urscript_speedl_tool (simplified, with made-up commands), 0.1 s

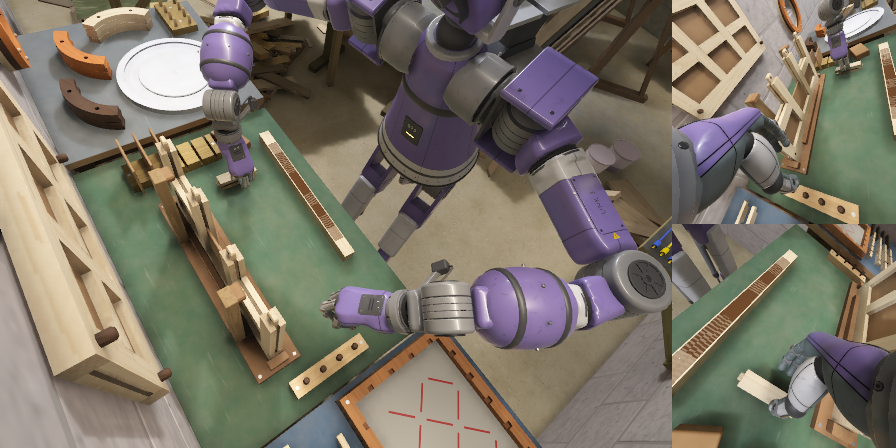R -139 855 653, -21 92 33, 51 39 -77, 46, tips 15 16 124, 24 77 126, 6 77 125, -10 40 66. L 131 674 202, -1 100 0, 97 1 -25, 44, tips 15 -17 124, 24 -76 125, 6 -76 125, -10 -40 66. Base. Camera 927, 13 85 50, 99 -15 0

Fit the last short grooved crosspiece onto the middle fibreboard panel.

right: speedl(in_tool([0.000, 0.001, 0.119, 0.00, 0.00, 0.00]), a=5)
right: rq_move(132)
right: set_thumb([0.000, 0.000, 0.000])
right: set_index([0.000, 0.000, 0.000])
right: set_middle([0.000, 0.000, 0.000])
right: set_ring([0.000, 0.000, 0.000])
left: speedl(in_tool([0.000, 0.000, 0.000, 0.00, 0.00, 0.00]), a=5)
left: rq_move(138)
left: set_thumb([0.000, 0.000, 0.000])
left: set_index([0.000, 0.000, 0.000])
left: set_middle([0.000, 0.000, 0.000])
left: set_ring([0.000, 0.000, 0.000])
set_base([0.000, 0.000, 0.00])
